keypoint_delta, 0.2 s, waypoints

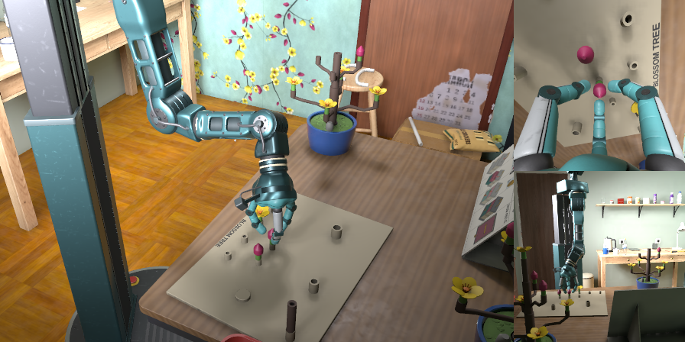R 37 763 910, 0 100 0, -17 0 99, 32, tips 0 -25 153, 21 12 152, -21 12 153. Base. Camera 824, 0 55 83, 100 0 0

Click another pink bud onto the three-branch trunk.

R499506500498500509502500491t500505500i494496501m504497500 B500500500
